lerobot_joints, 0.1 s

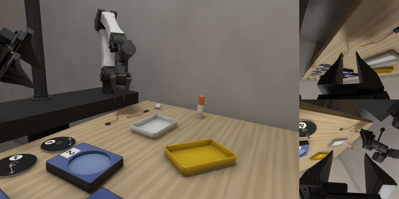R joints 14 -38 140 37 45 4, 226 -134 181, 28 79 -54, -56 59 58, 75. L joints 25 -20 146 25 78 -15, 270 173 62, 34 -39 -85, 69 72 -5, 31. Camera 817 -377 269, -56 79 -25, 81 59 5
{"right_j1.pos": 13.6, "right_j2.pos": -38.1, "right_j3.pos": 140.0, "right_j4.pos": 37.5, "right_j5.pos": 45.1, "right_j6.pos": 4.1, "right_grip.pos": 100, "left_j1.pos": 25.4, "left_j2.pos": -20.4, "left_j3.pos": 145.8, "left_j4.pos": 25.4, "left_j5.pos": 78.1, "left_j6.pos": -14.6, "left_grip.pos": 42}

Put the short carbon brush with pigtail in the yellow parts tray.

{"right_j1.pos": 13.6, "right_j2.pos": -38.1, "right_j3.pos": 140.0, "right_j4.pos": 37.5, "right_j5.pos": 45.1, "right_j6.pos": 4.1, "right_grip.pos": 100, "left_j1.pos": 27.6, "left_j2.pos": -19.0, "left_j3.pos": 147.6, "left_j4.pos": 21.7, "left_j5.pos": 79.7, "left_j6.pos": -17.2, "left_grip.pos": 42}
